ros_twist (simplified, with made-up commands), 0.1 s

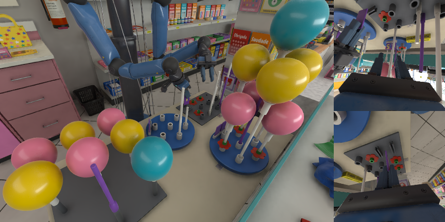R 418 232 864, -8 50 -86, -99 -15 0, 6. L 437 339 954, 75 -25 -61, 32 95 0, 34. Base. Camera 1042 -146 1314, -73 30 -62, 37 93 1

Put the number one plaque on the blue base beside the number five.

right_twist: {linear: {x: 0.024, y: -0.077, z: 0.017}, angular: {x: 0.05, y: 0.00, z: -0.67}}
right_gripper: {position: 0.000}
left_twist: {linear: {x: 0.042, y: 0.008, z: 0.015}, angular: {x: 0.01, y: 0.11, z: 0.70}}
left_gripper: {position: 0.034}
cmd_vel: {linear: {x: 0.000, y: 0.000}, angular: {z: 0.00}}
